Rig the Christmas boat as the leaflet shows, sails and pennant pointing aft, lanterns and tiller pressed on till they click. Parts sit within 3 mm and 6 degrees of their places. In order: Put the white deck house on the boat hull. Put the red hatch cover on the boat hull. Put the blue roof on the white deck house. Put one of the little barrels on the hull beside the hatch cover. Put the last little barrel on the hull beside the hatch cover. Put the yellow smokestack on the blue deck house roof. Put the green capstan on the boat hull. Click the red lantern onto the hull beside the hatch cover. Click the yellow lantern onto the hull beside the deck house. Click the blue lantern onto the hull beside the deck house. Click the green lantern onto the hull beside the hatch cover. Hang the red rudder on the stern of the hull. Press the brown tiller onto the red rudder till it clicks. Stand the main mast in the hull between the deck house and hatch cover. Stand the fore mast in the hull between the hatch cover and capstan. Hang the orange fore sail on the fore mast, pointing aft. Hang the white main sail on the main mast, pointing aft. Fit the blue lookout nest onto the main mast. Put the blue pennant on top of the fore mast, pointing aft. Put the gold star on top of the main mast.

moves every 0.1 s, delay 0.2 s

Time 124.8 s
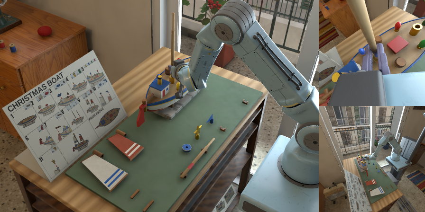C541 R513717562461534586591500541010e553628486

R498499498
R503494489
R508490479498501500500
R512491469491503502500
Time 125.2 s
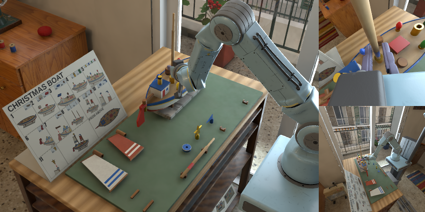C541 R512717562461535586591500541020e552628486

R512497462484504503500
R511506459480505502500
R508514458477506501500
R506518459476506502500
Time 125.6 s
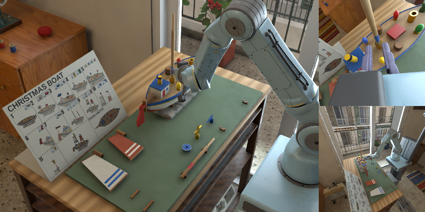C541 R516714549464544582593507537020e559619479

R506518462476506502500
R506518463474507502500
R505518462473507502500
R505518461473507503500
